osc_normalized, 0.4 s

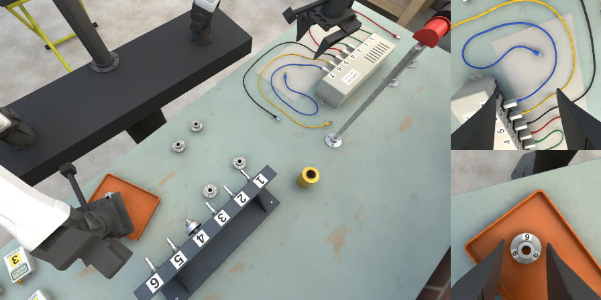R 338 -202 23, -36 8 -93, 25 97 -1, 52. L 353 459 144, 0 3 -100, -99 13 1, 75. Camera 635 -35 638, -33 23 -92, 61 79 -2

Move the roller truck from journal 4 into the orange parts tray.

[0.000, -0.001, 0.019, -0.001, 0.005, 0.000, -0.49, 0.000, 0.000, 0.000, 0.000, 0.000, 0.000, -1.00]
